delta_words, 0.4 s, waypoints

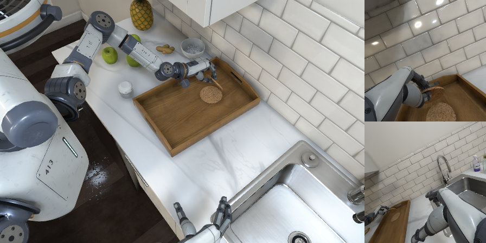R 48 658 179, -1 42 91, 99 -10 6, 96, tips 15 -12 123, 21 106 124, 4 106 125, -13 107 122, -28 104 102. L 126 803 732, 58 81 8, -65 52 -55, 1, tips 15 -36 124, 23 -52 125, 6 -53 125, -10 -42 56, -22 -42 50. Camera 1837, 0 84 54, 100 0 0

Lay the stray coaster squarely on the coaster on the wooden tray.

R right 0 L right 1 down 11 away 7 tipaway 0 close 1t501488496i499507497m500505497r500500500l500500500
